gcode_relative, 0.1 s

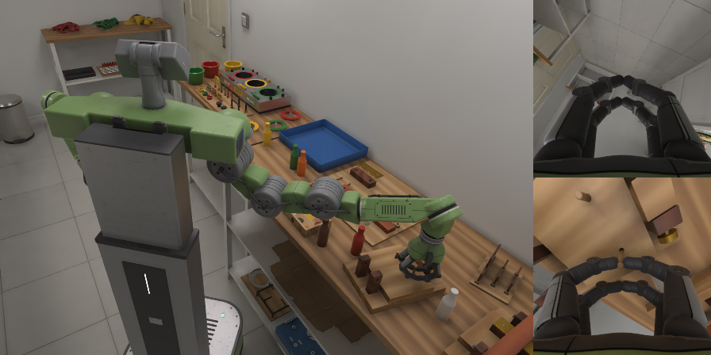R -30 -790 86, 0 0 -100, -2 -100 0, 3, tips 19 -11 130, 18 9 131, -18 6 130, -18 -6 129. L 356 548 187, 61 35 -71, -74 58 -35, 0, tips 18 8 146, 18 -5 146, -18 -6 146, -18 7 146. Base. Camera -836 -472 961, 79 14 -59, 20 -98 4

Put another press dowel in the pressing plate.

T1 G91 G1 X-0.5 Y0.2 Z-1.9 A0.0 B0.0 C0.0 S0.0
